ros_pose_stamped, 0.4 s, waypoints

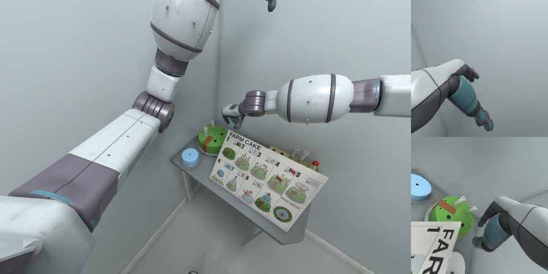R 730 -59 194, 30 -18 -94, 65 76 6, 18, tips 21 31 153, 23 85 155, 9 54 93. L 733 -119 719, 38 -55 -74, -79 22 -57, 119, tips 22 14 152, 30 -130 154, 6 -130 154. Base. Camera 123 11 688, 70 9 -71, 13 -99 0
right_pose: {position: {x: 0.7301, y: -0.0590, z: 0.1939}, orientation: {x: 0.347, y: 0.921, z: -0.034, w: 0.174}}
right_gripper: {position: 0.0180}
right_thumb: {thumb_x: 0.0214, thumb_y: 0.0311, thumb_z: 0.1530}
right_index: {index_x: 0.0227, index_y: 0.0848, index_z: 0.1551}
right_middle: {middle_x: 0.0086, middle_y: 0.0542, middle_z: 0.0930}
left_pose: {position: {x: 0.7327, y: -0.1192, z: 0.7191}, orientation: {x: -0.509, y: 0.782, z: -0.359, w: 0.007}}
left_gripper: {position: 0.1190}
left_thumb: {thumb_x: 0.0215, thumb_y: 0.0136, thumb_z: 0.1519}
left_index: {index_x: 0.0299, index_y: -0.1296, index_z: 0.1536}
left_middle: {middle_x: 0.0058, middle_y: -0.1301, middle_z: 0.1545}
base: {forward: 0.0000, left: 0.0000, turn_left: 0.000}

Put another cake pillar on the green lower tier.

right_pose: {position: {x: 0.7072, y: -0.2238, z: 0.1868}, orientation: {x: 0.418, y: 0.891, z: -0.042, w: 0.173}}
right_gripper: {position: 0.0181}
right_thumb: {thumb_x: 0.0215, thumb_y: 0.0311, thumb_z: 0.1530}
right_index: {index_x: 0.0226, index_y: 0.0850, index_z: 0.1550}
right_middle: {middle_x: 0.0086, middle_y: 0.0545, middle_z: 0.0926}
left_pose: {position: {x: 0.7324, y: -0.1194, z: 0.7193}, orientation: {x: -0.510, y: 0.782, z: -0.359, w: 0.008}}
left_thumb: {thumb_x: 0.0213, thumb_y: 0.0135, thumb_z: 0.1519}
left_index: {index_x: 0.0299, index_y: -0.1295, index_z: 0.1536}
